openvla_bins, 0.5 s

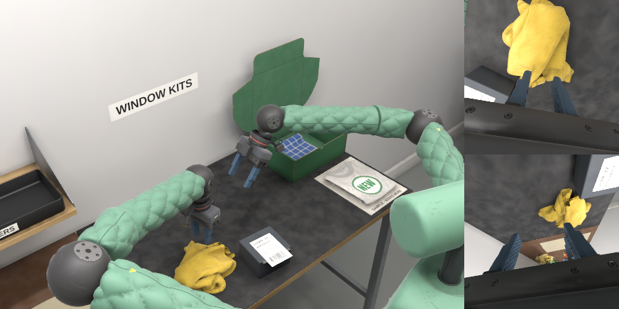R 25 72 1612, -44 87 24, 58 48 -66, 69. L -88 237 1506, 2 80 59, -80 -35 50, 34. Base. Camera 1223, -2 -81 -59

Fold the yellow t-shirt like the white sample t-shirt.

140 109 133 115 129 153 140 141 151 153 128 170 159 60 128 128 128
